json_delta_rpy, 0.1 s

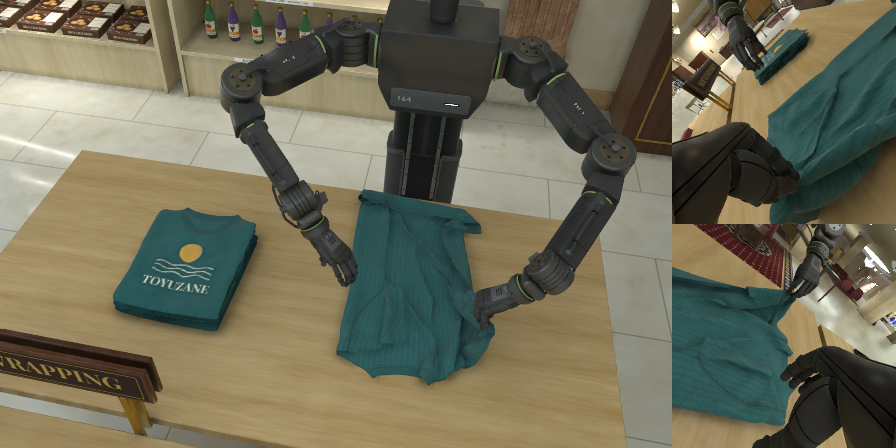R 518 -150 966, 0 0 -100, 39 92 0, 64, tips 12 1 104, 18 77 105, 3 77 105, -11 78 103, -23 78 91. L 560 192 938, 0 0 -100, -11 99 0, 0, tips 11 -36 105, 19 -42 106, 2 -40 106, -11 -38 102, -24 -40 92. Base. Camera 1432 15 2055, -69 -13 -71, -20 98 1

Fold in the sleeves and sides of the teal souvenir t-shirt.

{"right": {"position": {"x": 2.6, "y": 8.5, "z": -5.0}, "rotation": {"roll": 0.0, "pitch": 0.1, "yaw": 0.8}}, "left": {"position": {"x": 0.0, "y": 5.3, "z": 1.1}, "rotation": {"roll": 0.0, "pitch": 0.0, "yaw": 0.7}}}
